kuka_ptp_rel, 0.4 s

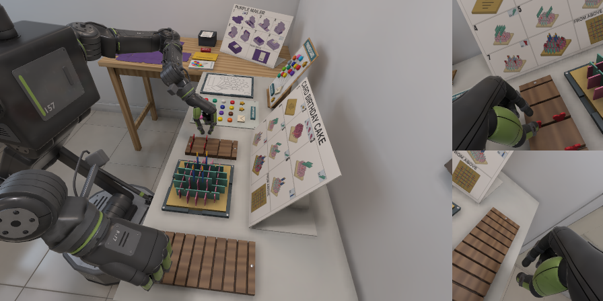R joints 121 66 -120 104 -99 53 -145, 526 -326 163, 0 0 -100, 99 11 0, 2, tips 15 34 125, 16 59 125, 6 44 74, -10 41 66, -21 39 59. L joints 71 57 -83 125 38 -69 94, 477 164 67, 12 -29 -95, -97 -22 -5, 2, tips 15 -35 124, 16 -60 126, 7 -43 74, -10 -40 66, -21 -39 59. Torso joints 353. Base. Camera 667 -439 591, -13 70 -70, 97 22 5

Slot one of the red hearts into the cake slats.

R: PTP_REL {A1 0.02, A2 0.00, A3 0.00, A4 0.09, A5 -0.08, A6 0.03, A7 0.11}
R: GRIP(2.7)
L: PTP_REL {A1 0.33, A2 0.73, A3 -1.97, A4 -0.33, A5 -0.68, A6 2.08, A7 0.82}
L: GRIP(1.7)
